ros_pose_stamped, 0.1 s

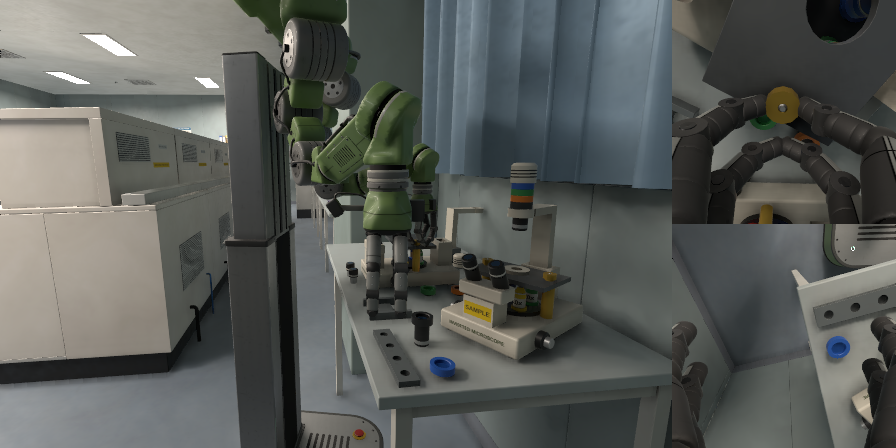R 233 -446 1006, 0 0 -100, 0 100 0, 126, tips 18 -74 147, 18 74 147, -18 74 147, -18 -74 147. L 341 134 949, 1 0 -100, 73 68 0, 17, tips 18 15 145, 18 -18 146, -18 -5 145, -18 3 145. Base. Camera 231 -964 1195, -14 98 -17, 99 14 -2
right_pose: {position: {x: 0.2326, y: -0.4463, z: 1.0063}, orientation: {x: 0.000, y: -1.000, z: 0.000, w: 0.001}}
right_gripper: {position: 0.1261}
right_thumb: {thumb_x: 0.0184, thumb_y: -0.0738, thumb_z: 0.1467}
right_index: {index_x: 0.0184, index_y: 0.0737, index_z: 0.1467}
right_middle: {middle_x: -0.0184, middle_y: 0.0737, middle_z: 0.1467}
right_ring: {ring_x: -0.0184, ring_y: -0.0737, ring_z: 0.1467}
left_pose: {position: {x: 0.3407, y: 0.1336, z: 0.9494}, orientation: {x: 0.399, y: 0.917, z: 0.000, w: 0.004}}
left_gripper: {position: 0.0168}
left_thumb: {thumb_x: 0.0177, thumb_y: 0.0151, thumb_z: 0.1451}
left_index: {index_x: 0.0184, index_y: -0.0177, index_z: 0.1456}
left_middle: {middle_x: -0.0184, middle_y: -0.0053, middle_z: 0.1448}
left_ring: {ring_x: -0.0184, ring_y: 0.0032, ring_z: 0.1453}
base: {forward: 0.0000, left: 0.0000, turn_left: 0.000}

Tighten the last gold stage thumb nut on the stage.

right_pose: {position: {x: 0.2322, y: -0.4463, z: 1.0065}, orientation: {x: 0.000, y: -1.000, z: -0.001, w: 0.001}}
left_pose: {position: {x: 0.3373, y: 0.1320, z: 0.9510}, orientation: {x: 0.478, y: 0.878, z: -0.002, w: -0.001}}
left_gripper: {position: 0.0020}
left_thumb: {thumb_x: 0.0178, thumb_y: -0.0249, thumb_z: 0.1161}
left_index: {index_x: 0.0184, index_y: 0.0365, index_z: 0.0987}
left_middle: {middle_x: -0.0184, middle_y: 0.0446, middle_z: 0.0929}
left_ring: {ring_x: -0.0184, ring_y: -0.0476, ring_z: 0.0906}
